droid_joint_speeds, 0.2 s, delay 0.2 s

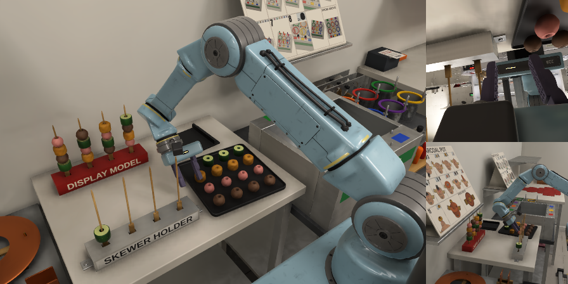R joints -13 56 3 85 -20 93 -17, 508 148 67, -65 0 -76, 0 -100 0, 41. Torso joints 575. Base. Camera -94 481 669, 67 -47 -57, -57 -82 0

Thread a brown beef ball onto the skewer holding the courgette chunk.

[0.06, -0.13, -0.02, 0.41, 0.11, -0.34, 0.04, 0.44, 0.000, 0.000, 0.000, 0.00]
